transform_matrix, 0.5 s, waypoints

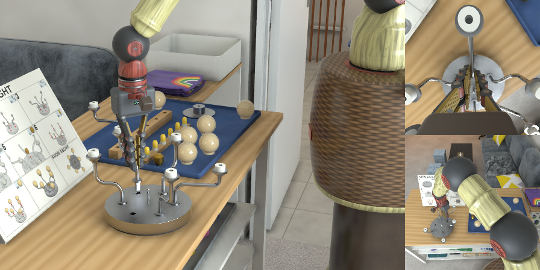R 638 226 972, 0 0 -100, -86 -51 0, 8. Base. Camera 436 1673 1602, 3 -93 -36, -100 -3 0
matrix: 0.509 -0.861 -0.003 0.638 -0.861 -0.509 -0.002 0.226 0.000 0.003 -1.000 0.972; gripper: 0.008
base: 0.000 0.000 0.000

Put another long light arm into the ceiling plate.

matrix: 0.509 -0.861 -0.003 0.637 -0.861 -0.509 0.000 0.227 -0.002 0.003 -1.000 0.962; gripper: 0.000
